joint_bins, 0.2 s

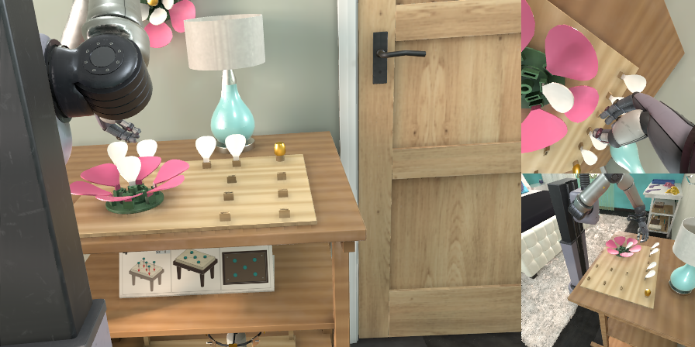R joints 139 1 33 108 -74 -58 25, 496 -94 931, -11 -82 -57, 67 36 -65, 18, tips 12 24 105, 17 55 106, 4 55 105, -11 55 102. Torso joints 747. Base. Camera -649 -340 1237, 94 -3 -35, -6 -100 -7

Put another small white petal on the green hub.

111 137 118 97 130 124 106 57 128 128 128 128 128 128 128 128 128 128 128 128 128 128 128 128
